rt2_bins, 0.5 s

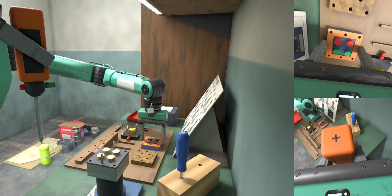R 536 -241 375, 59 52 -62, 66 -75 0, 42. L 701 163 38, 0 1 -100, -98 20 0, 75. Base. Camera 736 -549 387, -8 97 -24, 100 8 1

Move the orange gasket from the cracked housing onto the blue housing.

0 128 128 128 128 128 128 181 129 128 127 128 128 128 56 128 128 128
